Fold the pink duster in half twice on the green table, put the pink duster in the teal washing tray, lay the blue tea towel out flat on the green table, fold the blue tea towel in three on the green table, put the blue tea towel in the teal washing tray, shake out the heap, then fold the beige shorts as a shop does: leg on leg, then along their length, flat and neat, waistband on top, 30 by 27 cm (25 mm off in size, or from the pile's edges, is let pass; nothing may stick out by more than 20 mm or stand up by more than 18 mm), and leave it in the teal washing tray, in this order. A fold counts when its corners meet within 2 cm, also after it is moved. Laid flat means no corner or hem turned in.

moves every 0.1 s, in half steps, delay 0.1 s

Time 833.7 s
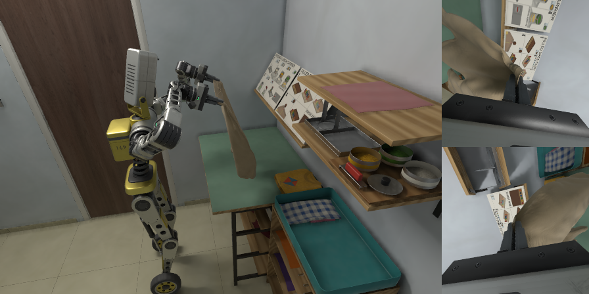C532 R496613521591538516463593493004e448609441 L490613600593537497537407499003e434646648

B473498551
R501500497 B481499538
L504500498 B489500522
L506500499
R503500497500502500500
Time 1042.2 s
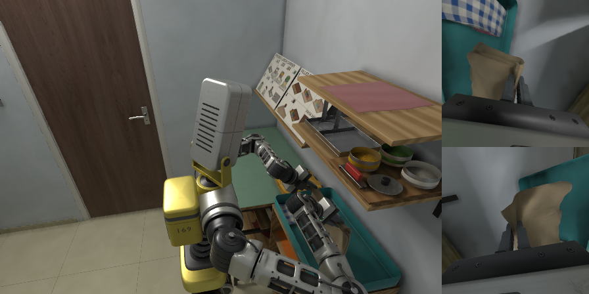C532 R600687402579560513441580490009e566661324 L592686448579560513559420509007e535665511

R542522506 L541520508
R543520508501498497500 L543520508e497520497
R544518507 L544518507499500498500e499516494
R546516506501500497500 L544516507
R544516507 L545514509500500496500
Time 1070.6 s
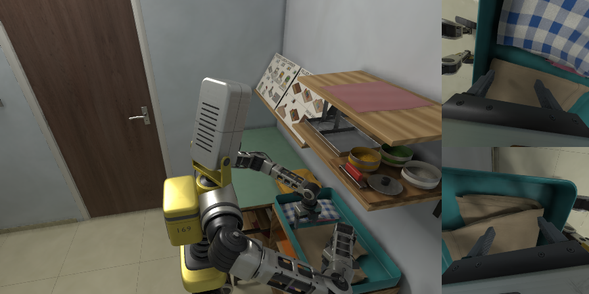C532 R602749399500600500411500454090e566677339 L590749454500600500596500526084e535683500

R509498505 L496498480500468500500
R509498505500498500500 L495500478500466500500
R511500504 L494500481500466500500
R509500505 L493498479500466500500
R509498505 L495498478500464500500
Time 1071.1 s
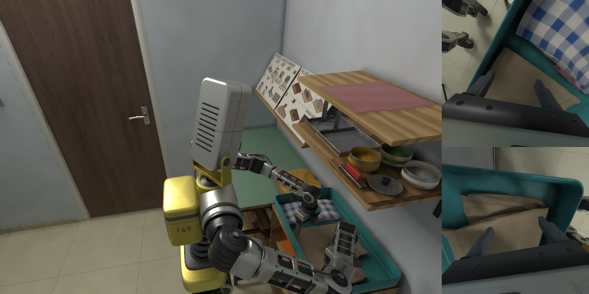C532 R605749400500600500412500453093e566677341 L589749449500600500584500555084e535686497

R509498505500498500503 L495500478500464500500e506504489
R509498505 L495498478500464500500
R509498505 L495498478500466500500
R511498504 L493498479500466500500
R509500505500500500505 L494498481500464500500
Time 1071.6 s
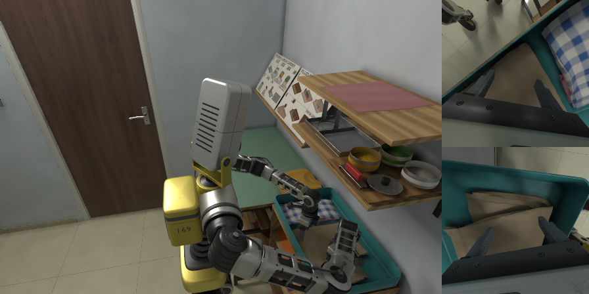C532 R607748401500600500412500452093e567677344 L587749442500600500561500579084e536687494

R509500505 L496498480500464500500
R509498505500498500500 L495500478500466500500
R511498504 L493500479500466500500
R509498507 L493498479500464500500
R509498507 L495498478500464500500
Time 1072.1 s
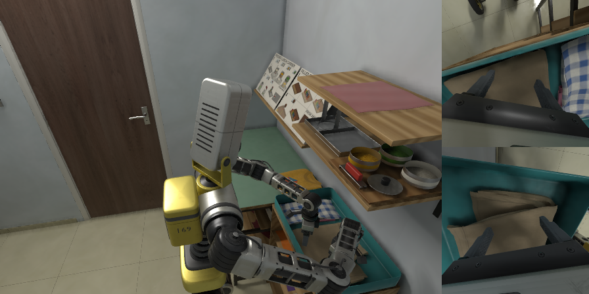C532 R610748403499600500413500451098e567677347 L585748437500600500531500595084e536690490

R511498504500498500503 L495500478500464500500
R510500502 L496500480500466500500
R509500505 L496498480500466500500
R509498505 L495498483500468500500
R506498504 L495500483500472500500
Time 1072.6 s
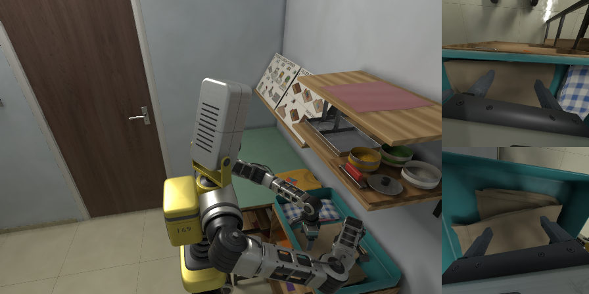C532 R612748404499600500413499451101e568676350 L584748431500600500498500600084e536693486

R505500502 L496500486500480500500
R503500503 L498500490500486500500e503498497
L498500496500492500500
hold
hold
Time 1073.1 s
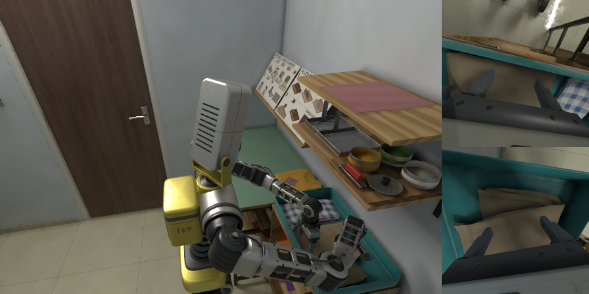C532 R613748405499600500413500451101e568676351 L583748429500600500483500599084e537694483

hold
R500508500 L500506500
R500516500 L500514500
R500524500 L500524500
R500528500 L500530500
R500532500 L500534500
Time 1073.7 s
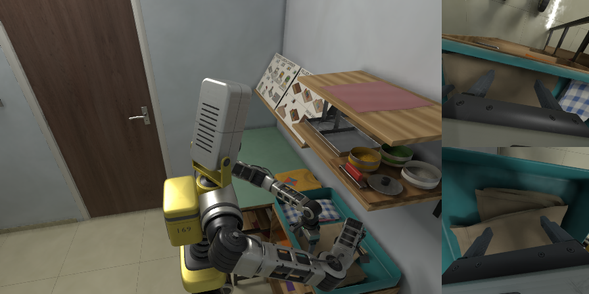C532 R613751405499600500413499451101e567678352 L583751429500600500483500599084e536695483

R500532500 L500532500
R500526500 L500524500
R500516500 L500516500
hold
R500502500
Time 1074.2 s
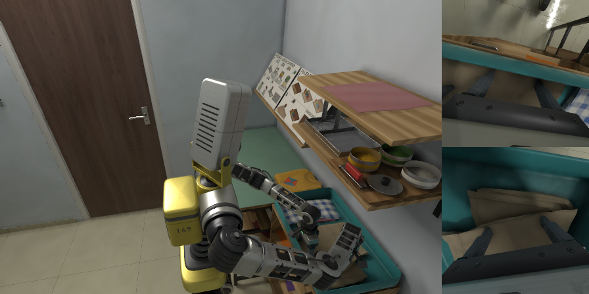C532 R613758405499600500413500451101e566681355 L583758429500600500483500599084e535697481

L500502500
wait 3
R500502500 L500502500
R500504500 L500504500
R500506500 L500508500
R500508500 L500510500
R500510500 L498510501
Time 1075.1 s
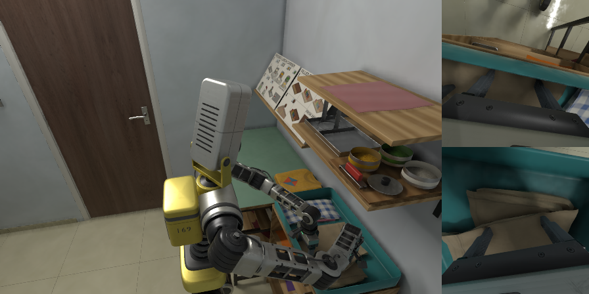C532 R613759405499600500413500451101e566681356 L583759428500600500483500599084e534697481

R500510500 L499512503
R502508499 L499512503
R502506499
hold
hold
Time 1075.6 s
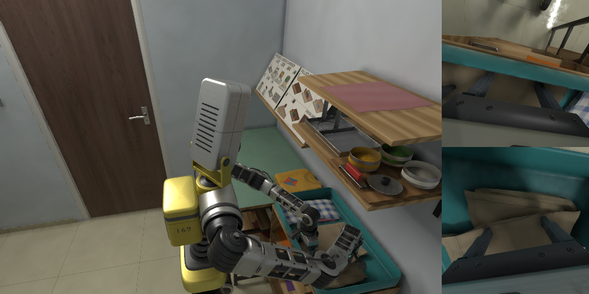C532 R613760405500600500413500451101e565682357 L583760428500600500483500599083e534698481

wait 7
R500498500 L501500502
R500490500 L501494502
R502480499 L501484502
R502472499 L500474500
R500468500 L500468500
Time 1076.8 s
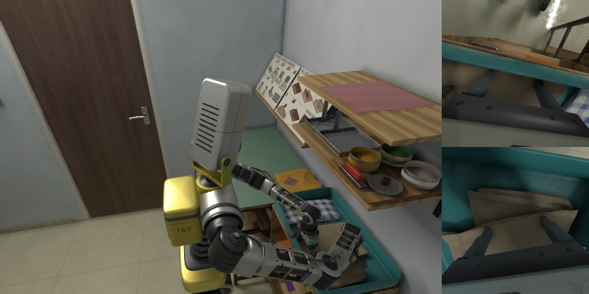C532 R614757405500600500413500451101e566681355 L583757429500600500483500599084e534697481

R500470500e507478486 L500468500
R500470500 L501468502
R500470500 L501470502
R500478500 L500478500
R500486500 L499486498
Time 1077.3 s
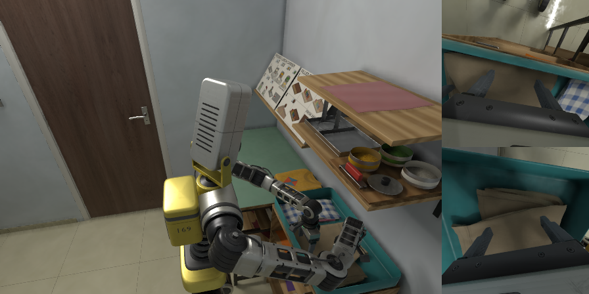C532 R614749405500600500413500451101e568676352 L583749429500600500483500599084e536695483

hold
R500498500 L500498500
hold
hold
R494490496502502495500 L501490508501500497500
R485478491503506492500 L502478514501500493503
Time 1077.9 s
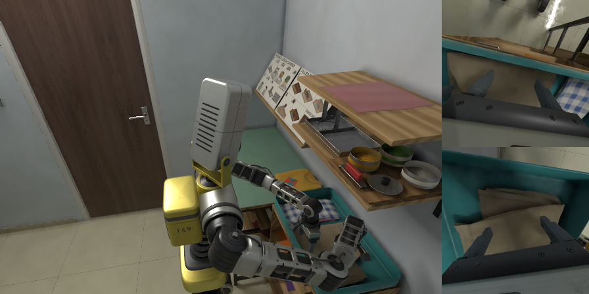C532 R613747405500600500413500451101e568676351 L583747429500600500483500599084e536694483

R475466487504510489500 L503462523502500488500
R469456483505514487500 L504454529503500486504
R467452479507514486500 L505450531502500484500
R467452479507514486500 L503450532502500484500e495478539
R466452482507514486500 L503448532504502483500
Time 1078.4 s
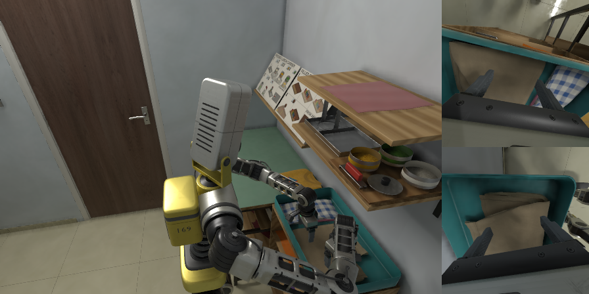C532 R606736400512599505409513461101e567673336 L584736436513599502483500599088e535692491

R467454484507514486500 L505450531504502485500
R474466485504510489500 L503464523502500488500
R484478489502506495500 L503476516501500493500
R492488497501504497500 L501488508
R497496499
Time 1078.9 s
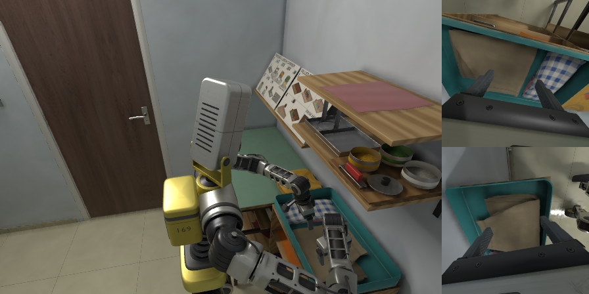C532 R599727396523597507407524471101e564670324 L585726442524597504484500599088e533687499

L499500498500500500500
hold
R499502498 L501502497500500500497
R499500487 L502506490499500503500
R497498473 L503512481500500504493
R495498459 L502516471500500504500
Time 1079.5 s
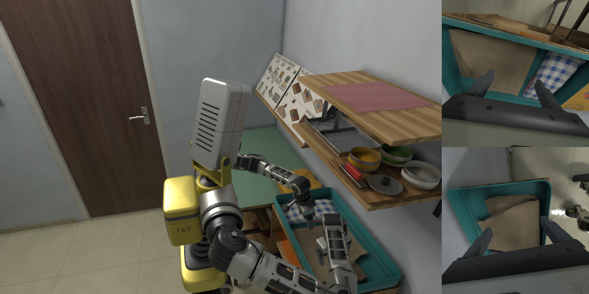C532 R599727395523597507407524471101e564669323 L585726441523597504484500599085e534687498

R494498450501502502500 L503520462499500507490
R491496445 L505526456498500510500
R490496441499502503500 L505528452498500510490
R490498441498504501500 L506530447498500510500
R491498445498504501500 L505530446498500510493
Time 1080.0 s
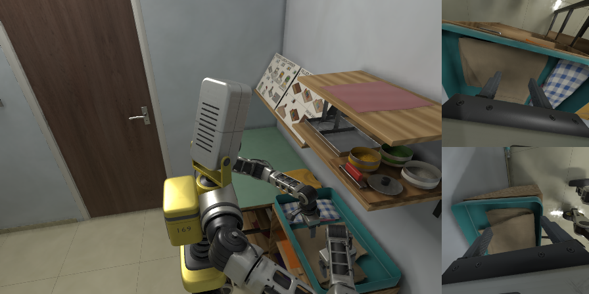C532 R597726382522597507407523472101e557667311 L586732431516599503484500599058e538690488

R492500451 L505530446500500509500
R490500456501502502500 L507528445499498507496
R490500463 L506526443498498505500
R493500468499502503500 L506524443498498505495
R494500472 L507526445498496505500
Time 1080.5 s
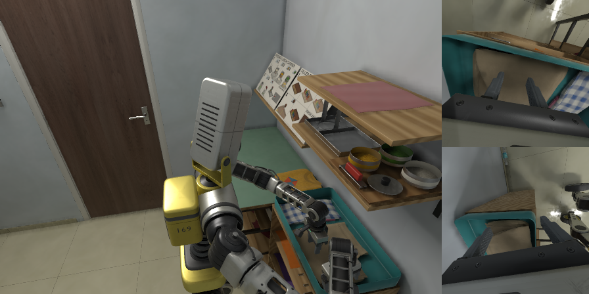C532 R594726369522597506406523475101e550665301 L588740415508600502483500599047e541691473

R494500470500502500500 L507528445499496507493
R490500467500504500500 L504534450499498507500
R489500464 L504540459499498507500
R488500466 L501546478
R487500471 L500544491498498501500
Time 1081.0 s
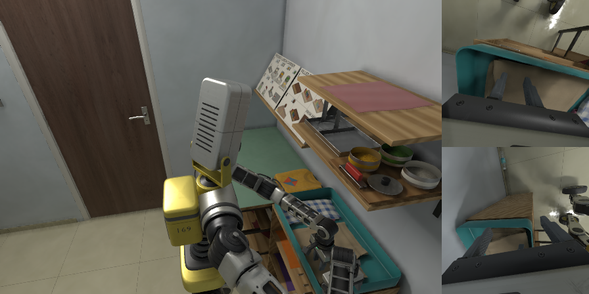C532 R592725360521598505405522477101e544663295 L589749402501600501480499598035e542691456

R490500478 L500536500
R493500483499502503500 L500526500
L500514500
R498500496500500500500 L500504500500500500497
hold
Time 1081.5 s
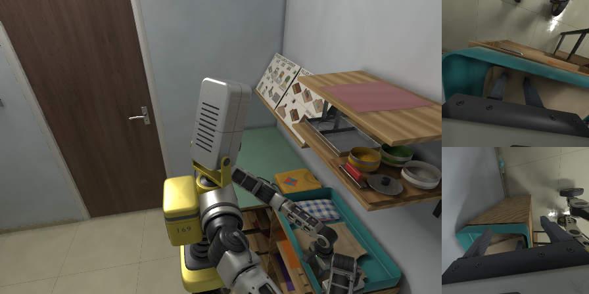C532 R589725354520598505405521478101e539662292 L589758400500600500479500598035e540693453

R500502500
hold
hold
hold
L500502500500500500503
L500506500
